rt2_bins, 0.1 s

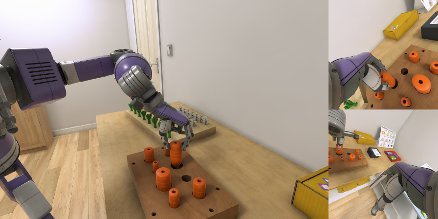R 355 16 282, 0 0 -100, 100 0 0, 96, tips 15 -12 123, 21 106 124, 4 106 125, -13 107 122. L 543 341 115, -2 0 -100, -76 -65 2, 29, tips 15 -24 124, 24 -68 125, 6 -68 125, -10 -42 56. Base. Camera 781 -59 391, -53 78 -32, 84 55 -5

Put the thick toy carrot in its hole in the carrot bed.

0 128 128 128 128 128 128 0 128 128 128 128 128 128 128 128 128 128 128 128 128 128 120 128 128 128 217 128 128 128 128 128 128 128 128 128 128 128 128 128 128 128
